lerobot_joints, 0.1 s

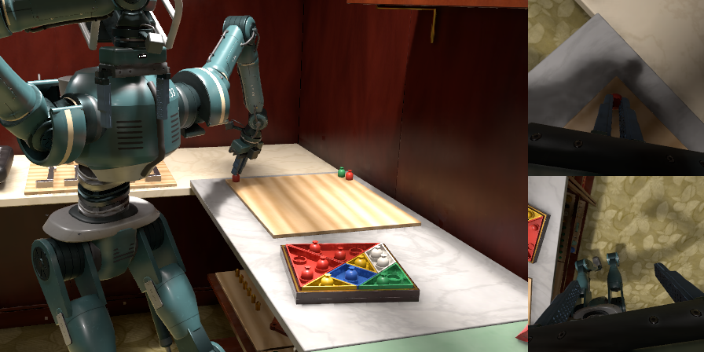R joints 153 46 -118 105 -46 100 -128, 355 -217 399, 0 0 -100, 0 -100 0, 110. L joints 27 133 -120 108 -68 29 135, -161 584 51, -42 -1 -91, -3 100 0, 11. Torso joints 367. Base. Camera 1242 -884 600, -63 73 -27, 75 66 3
{"right_j1.pos": 152.8, "right_j2.pos": 45.7, "right_j3.pos": -118.5, "right_j4.pos": 104.6, "right_j5.pos": -45.7, "right_j6.pos": 100.1, "right_j7.pos": -128.2, "right_grip.pos": 100, "left_j1.pos": 26.5, "left_j2.pos": 133.0, "left_j3.pos": -120.2, "left_j4.pos": 107.8, "left_j5.pos": -68.2, "left_j6.pos": 28.6, "left_j7.pos": 135.0, "left_grip.pos": 10, "t1.pos": 366.8, "forward.pos": 0.0, "left.pos": 0.0, "turn_left.pos": 0.0}

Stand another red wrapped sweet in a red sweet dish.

{"right_j1.pos": 152.8, "right_j2.pos": 45.7, "right_j3.pos": -118.5, "right_j4.pos": 104.6, "right_j5.pos": -45.7, "right_j6.pos": 100.1, "right_j7.pos": -128.2, "right_grip.pos": 100, "left_j1.pos": 26.4, "left_j2.pos": 133.6, "left_j3.pos": -120.0, "left_j4.pos": 108.0, "left_j5.pos": -68.0, "left_j6.pos": 29.0, "left_j7.pos": 134.6, "left_grip.pos": 0, "t1.pos": 366.8, "forward.pos": 0.1, "left.pos": -0.2, "turn_left.pos": 0.0}
